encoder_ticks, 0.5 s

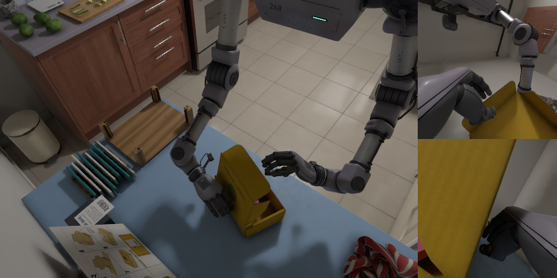R joints 13 -4 54 79 -69 -101, 434 10 64, 8 63 -77, 31 72 62, 13, tips 15 33 125, 22 61 125, 5 60 126, -12 61 121, -31 62 110. L joints -22 13 91 137 -71 -138, 313 82 219, 64 -74 -23, 3 32 -95, 27, tips 15 -29 124, 23 -70 125, 5 -72 125, -13 -67 122, -32 -68 109. Torso joints 736. Base. Camera 781 255 963, -48 -41 -78, -59 80 -6
2201,2001,2662,2942,1269,904,13,15,33,125,22,61,125,5,60,126,-12,61,121,-31,62,110,1802,2191,3081,3605,1241,483,27,15,-29,124,23,-70,125,5,-72,125,-13,-67,122,-32,-68,109,736,0,0,2048

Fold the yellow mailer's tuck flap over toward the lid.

2202,2001,2662,2942,1269,904,13,15,33,125,22,60,125,5,61,125,-12,62,122,-31,62,110,1777,2174,3414,3216,1379,960,58,15,-11,124,24,-83,125,5,-88,125,-14,-84,122,-35,-80,109,736,0,0,2048
